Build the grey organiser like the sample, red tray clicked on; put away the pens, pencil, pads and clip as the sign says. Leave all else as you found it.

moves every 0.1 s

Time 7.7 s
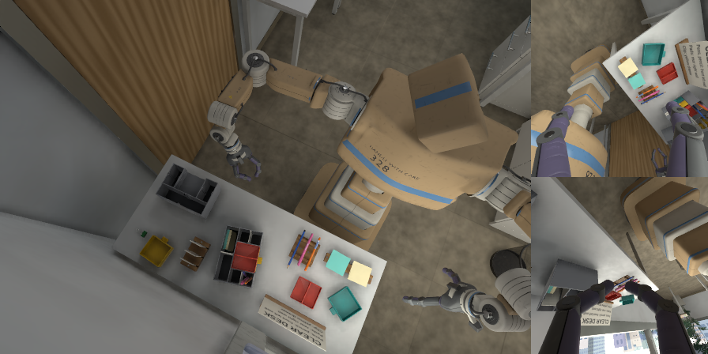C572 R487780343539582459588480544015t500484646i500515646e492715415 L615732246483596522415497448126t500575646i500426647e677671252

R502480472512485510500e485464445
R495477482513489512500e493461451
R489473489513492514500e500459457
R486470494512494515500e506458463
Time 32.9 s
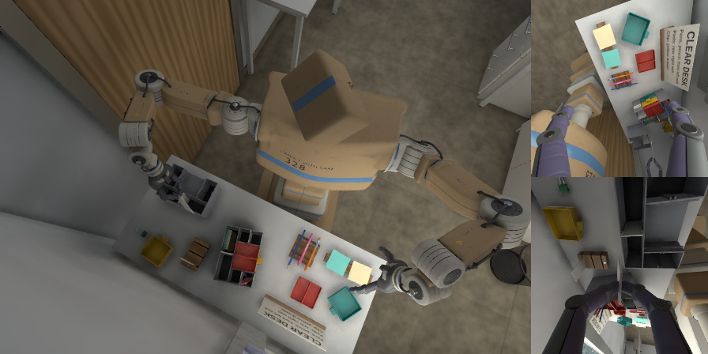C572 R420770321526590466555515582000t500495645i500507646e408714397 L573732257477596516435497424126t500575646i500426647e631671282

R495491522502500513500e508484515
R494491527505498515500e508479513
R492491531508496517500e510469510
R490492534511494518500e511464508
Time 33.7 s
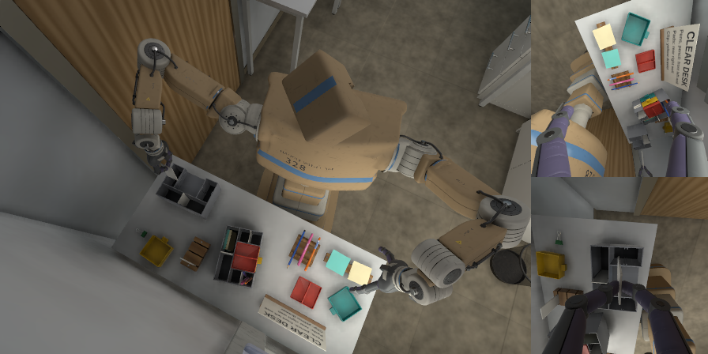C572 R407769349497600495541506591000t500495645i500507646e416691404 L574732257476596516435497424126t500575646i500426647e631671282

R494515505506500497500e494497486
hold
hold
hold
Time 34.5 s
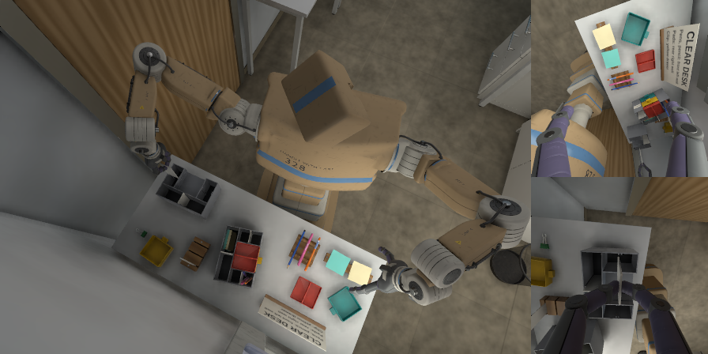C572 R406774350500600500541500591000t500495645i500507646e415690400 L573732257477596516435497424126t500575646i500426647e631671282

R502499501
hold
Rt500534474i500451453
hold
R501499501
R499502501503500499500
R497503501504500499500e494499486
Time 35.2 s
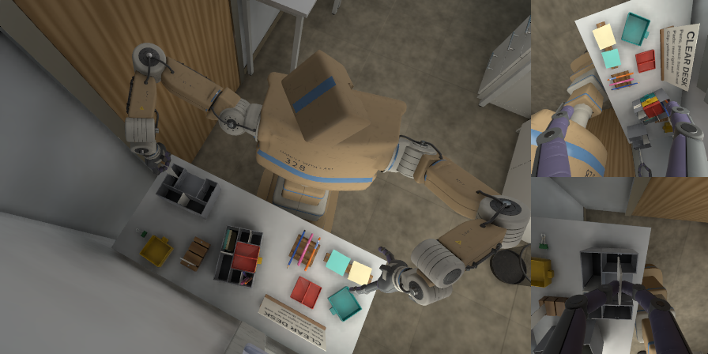C572 R405774350501600502541498591000t500495645i500506646e414690399 L574732257476596516435497424126t500575646i500426647e631671282

R498503501e498494490
Re501494495
R502500501500500500500
R502500501e501495496
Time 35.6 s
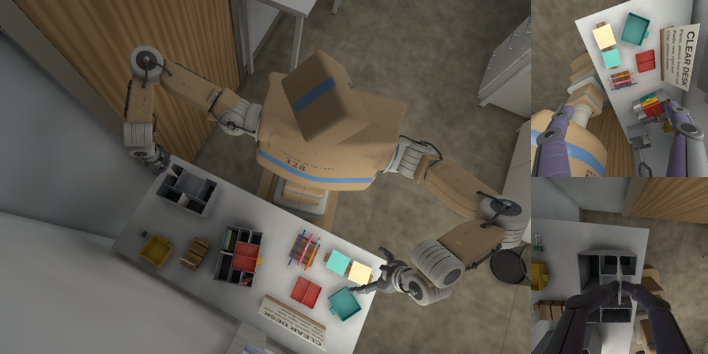C572 R405776350501600504541496591000t500495645i500506646e414688397 L573732257476596516435497424126t500575646i500426647e631671282

R501502501e501494495
R501503501e501495496
R501504501e500496496
R501503501e500497496
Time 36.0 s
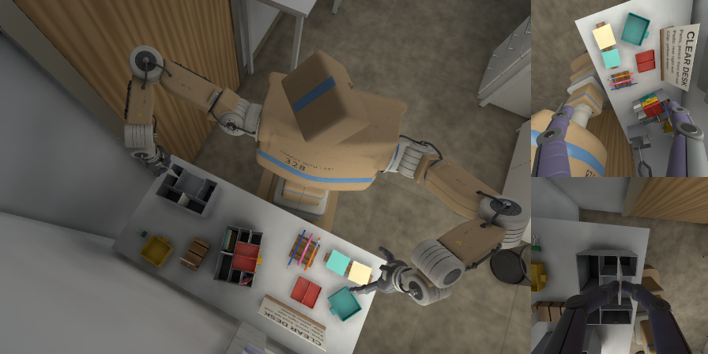C572 R405778350501600504541496591000t500495645i500506646e415686395 L573732257477596516435497424126t500575646i500426647e631671282

hold
hold
hold
hold
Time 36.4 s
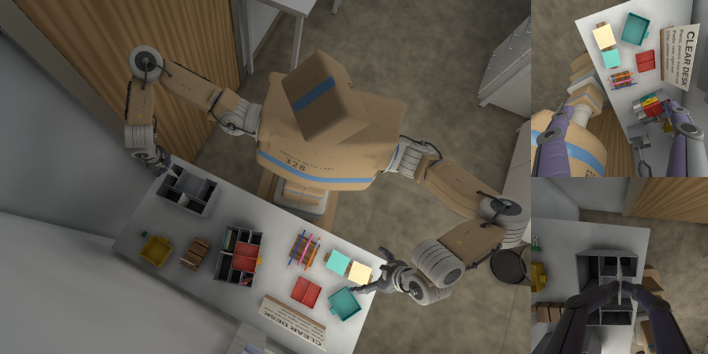C572 R404778350501600504541496591000t500495645i500506646e415685395 L573732257476596516435497424126t500575646i500426647e631671282

R502509501
R502519501
R501528501
R501533501
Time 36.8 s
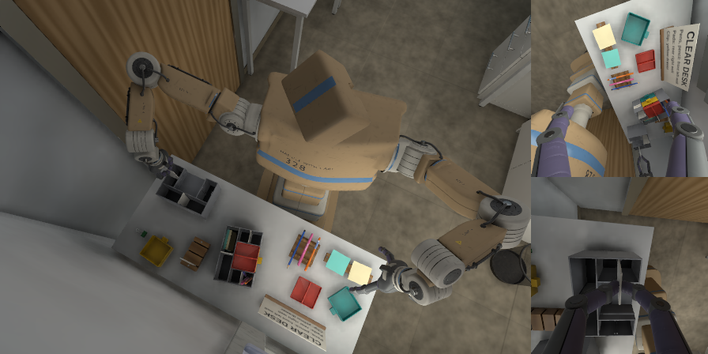C572 R405788350502600504541495591000t500495645i500506646e412690394 L573732257476596516435497424126t500575646i500426647e631671282

R501532501
R501529501
R501521501
R502513501
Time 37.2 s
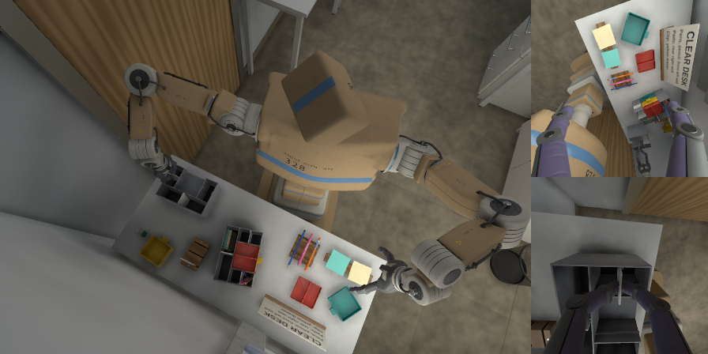C572 R405799350502600504541495591000t500495645i500506646e409697391 L573732257476596516435497424126t500575646i500426647e631671282

R502506501
hold
R501498501
hold
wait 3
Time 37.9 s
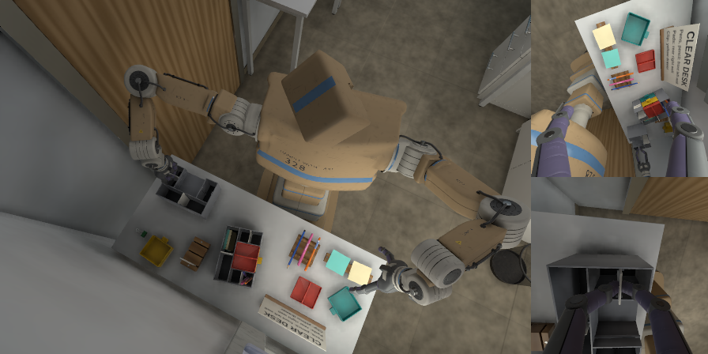C572 R405800350501600504541496591000t500495645i500506646e409698391 L573732257476596516435497424126t500575646i500426647e631671282

R501497500
hold
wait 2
Rt500519489i500469481
Rt500499500i500499500
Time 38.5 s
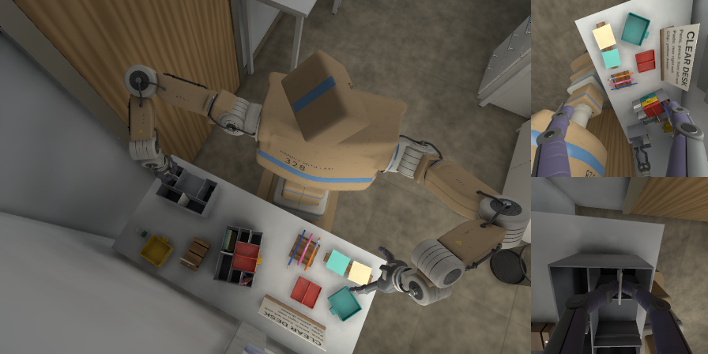C572 R404800350501600504541496591000t500494645i500507646e409698391 L573732257476596516435497424126t500575646i500426647e631671282

Rt500498500i500502500
Rt500497500i500504500
Rt500493500i500507500
Rt500492500i500507499
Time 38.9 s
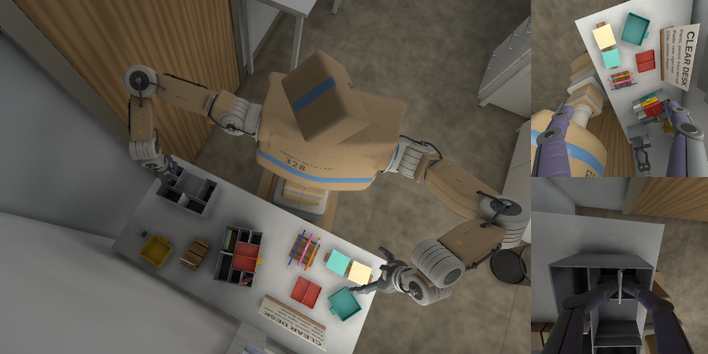C572 R404800350501600504541496591005t500489645i500511647e409698391 L573732257476596516435497424126t500575646i500426647e631671282

Rt500495501i500505500
Ri500502500
hold
hold
hold
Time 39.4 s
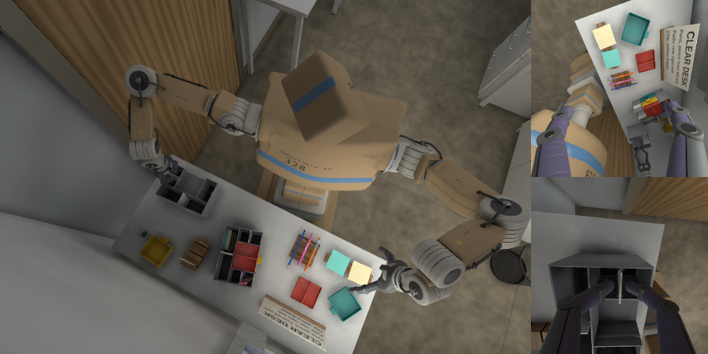C572 R404800350501600504541496591015t500484646i500516646e409698391 L573732257476596516435497424126t500575646i500426647e631671282

Re499505501
Re499508503
Re499509504
R501491501
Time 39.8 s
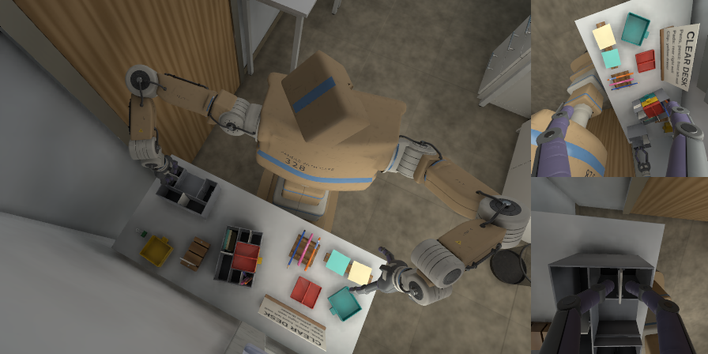C572 R405800350501600504541496591015t500484646i500516646e409700392 L573732257476596516435497424126t500575646i500426647e631671282

R502478501500500501500
R509468492495500504500e507486511
R519465480487500508500
R524469466483503503500
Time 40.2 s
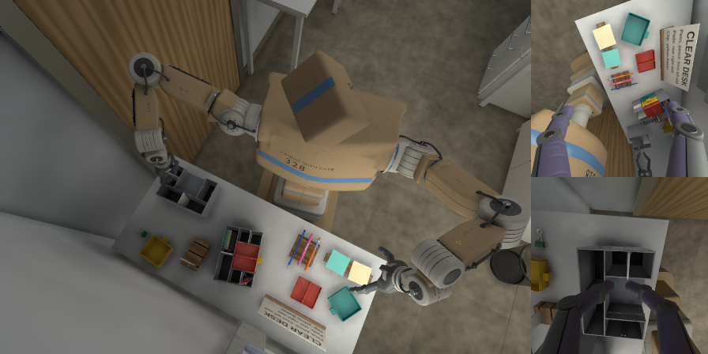C572 R408789345495600495541507591015t500484646i500516646e412695397 L573732256477596516435497424126t500575646i500426647e631671282

R523477453484506490500
R519486443487506478500
R514491439490504471500
R511494451494502475500
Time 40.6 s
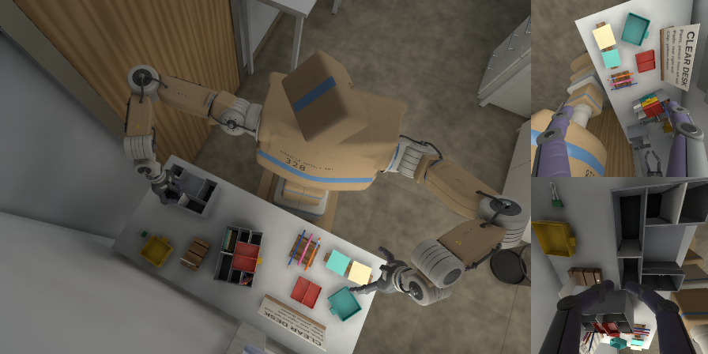C572 R416782322519595476551511585015t500484646i500516646e408703392 L573732256476596516435497424126t500575646i500426647e631671282

R508496472498501486500
R506497487500500494500
R505498491500499497500e496522482 Le498500499
R505498490500498497500e497516482
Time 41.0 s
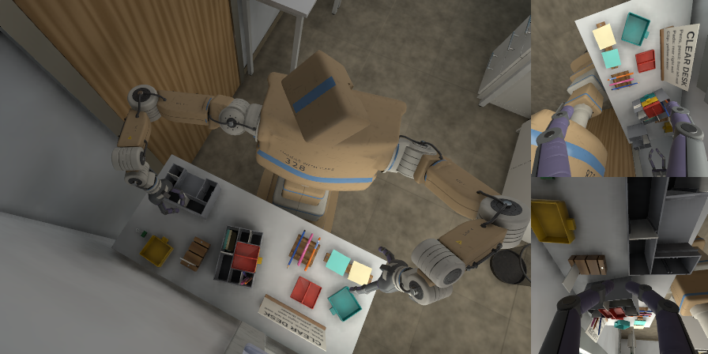C572 R419781313534591475552504585015t500484646i500516646e405717383 L574732257476596516435497424126t500575646i500426647e631671282

R504498488501498497500e497510480
R503499489e498500482 Le498500500
R503498489501499498500e499497484
R503496489501499497500e499497483
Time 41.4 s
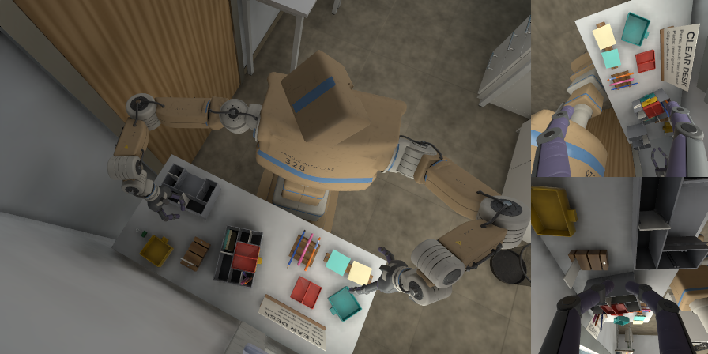C572 R420781307538590477550501586015t500484646i500516646e404718376 L573732256477596516435497424126t500575646i500426647e631671282

R503498489501499497500e500499482
R503498488501499497500e500499481
R507499472503496499500e501492459
R511499450507493502500e510482426
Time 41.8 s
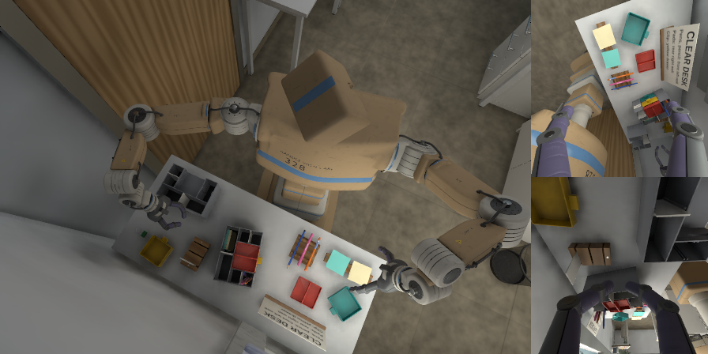C572 R422781298542589482546496589015t500484646i500516646e404716366 L573732257477596516435497424126t500575646i500426647e631671282

R512499436509494510500e524471410
R512501434510496519500e539469409
R510505441508499526500e550471419
R508510450507501529500e557481431
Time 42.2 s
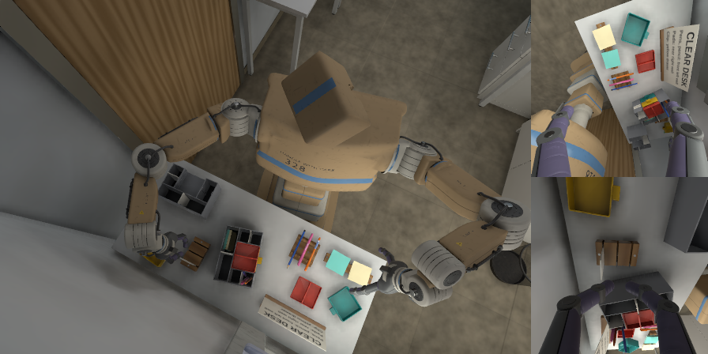C572 R425783272516599498544495590015t500484646i500516646e418704330 L574732256477596516435497424126t500575646i500426647e631671282

R505513465504501523500e548492450
R504517483501501512500e527503474
R502514497e508508491
R500506502499500501500e502505497
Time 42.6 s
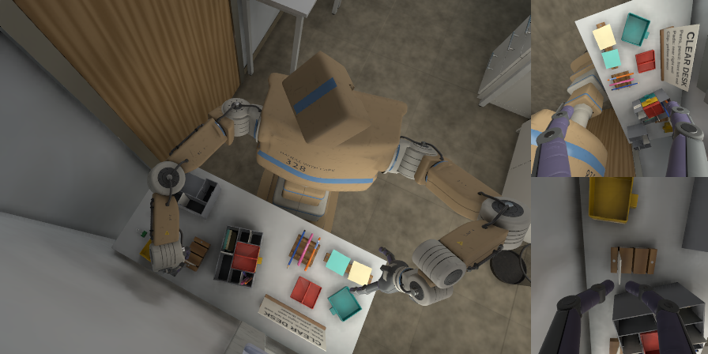C572 R426789264500600500545500589015t500484646i500516646e431703317 L574732256476596516435497424126t500575646i500426647e631671282

R500501502
hold
hold
hold
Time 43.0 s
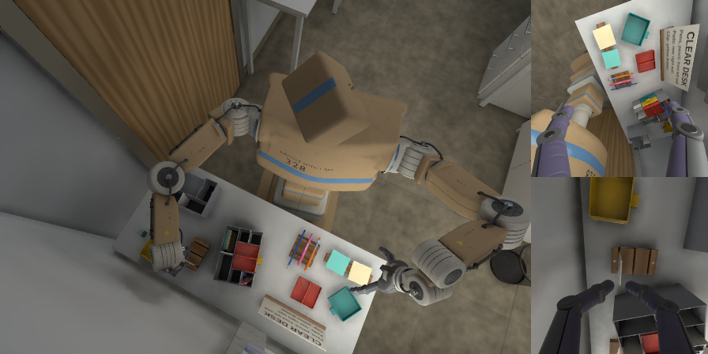C572 R426789264500600500545500589015t500484646i500516646e431703317 L574732256476596516435497424126t500575646i500426647e631671282

hold
R501499503
hold
hold
hold
